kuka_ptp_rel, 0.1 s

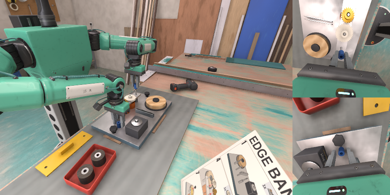R joints 92 30 -106 109 87 -76 -11, 522 -88 862, 0 0 -100, -100 0 0, 36. L joints 81 41 -78 121 -93 99 -11, 474 145 954, 0 0 -100, -100 0 0, 19. Torso joints 596. Base. Camera 891 -487 1317, -41 75 -51, 88 48 -1

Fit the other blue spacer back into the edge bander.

L: GRIP(0.0)
